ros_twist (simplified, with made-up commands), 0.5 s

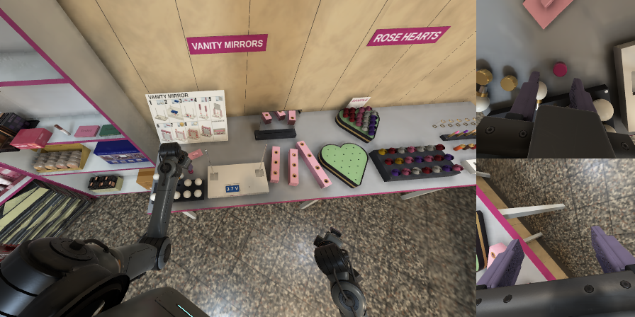R 409 -270 120, 43 -27 -86, -89 5 -46, 94. L 408 457 80, 14 9 -99, 12 -99 -7, 45. Base. Head 29 61. Camera 217 32 836, 42 24 -87, 49 -87 0

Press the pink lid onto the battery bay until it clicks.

right_twist: {linear: {x: 0.000, y: 0.000, z: 0.000}, angular: {x: 0.00, y: 0.00, z: 0.00}}
right_gripper: {position: 0.094}
left_twist: {linear: {x: 0.183, y: 0.077, z: -0.031}, angular: {x: -0.06, y: 0.28, z: -1.14}}
left_gripper: {position: 0.045}
cmd_vel: {linear: {x: 0.000, y: 0.000}, angular: {z: 0.000}}
head: {pan: 0.00, tilt: 0.00}
